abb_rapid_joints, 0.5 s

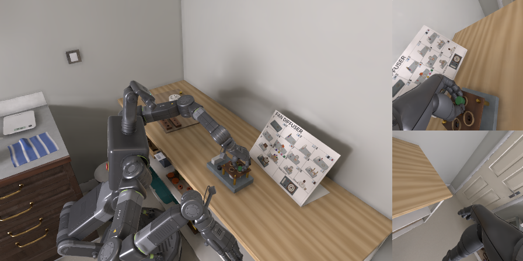R joints 119 111 -72 114 -109 97 -140, 301 -604 182, 0 0 -100, 70 -71 0, 96, tips 15 -12 123, 21 106 124, 4 106 125, -13 107 122, -28 104 102. L joints 115 -11 -93 68 70 -74 57, 553 -188 111, 4 11 -99, -91 41 1, 15, tips 15 -32 124, 23 -62 125, 6 -62 125, -10 -43 56, -22 -42 51. Torso joints 164. Base. Camera 90 -1040 1033, 22 78 -59, 96 -28 -1
T_ROB_R: MoveAbsJ [119.0,111.4,-72.1,114.0,-108.9,97.2,-140.4], vmax, fine, tool0;
T_ROB_R: g_MoveTo 96.0;
T_ROB_R: Set_thumb [15.0,-12.0,123.1];
T_ROB_R: Set_index [21.1,105.7,124.2];
T_ROB_R: Set_middle [4.0,106.3,125.3];
T_ROB_R: Set_ring [-12.5,106.7,121.6];
T_ROB_R: Set_little [-28.1,104.4,102.2];
T_ROB_L: MoveAbsJ [114.6,-10.7,-93.3,68.0,70.5,-73.6,57.3], vmax, fine, tool0;
T_ROB_L: g_MoveTo 14.8;
T_ROB_L: Set_thumb [14.7,-32.3,124.5];
T_ROB_L: Set_index [23.1,-61.9,125.2];
T_ROB_L: Set_middle [5.6,-62.2,125.0];
T_ROB_L: Set_ring [-10.5,-43.1,55.7];
T_ROB_L: Set_little [-22.0,-41.7,50.5];
Set_torso [163.6];
Set_base [0.0,0.0,0.0];

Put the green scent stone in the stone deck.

T_ROB_R: MoveAbsJ [119.0,111.4,-72.0,114.1,-108.9,97.3,-140.3], vmax, fine, tool0;
T_ROB_R: Set_thumb [14.9,-12.0,123.1];
T_ROB_L: MoveAbsJ [112.6,-8.2,-91.7,69.9,70.4,-71.0,58.7], vmax, fine, tool0;
T_ROB_L: g_MoveTo 0.5;
T_ROB_L: Set_thumb [14.5,-43.3,121.5];
T_ROB_L: Set_index [22.4,-57.3,124.0];
T_ROB_L: Set_middle [5.5,-56.5,122.6];
T_ROB_L: Set_ring [-10.7,-43.4,55.5];
T_ROB_L: Set_little [-21.3,-41.2,51.1];
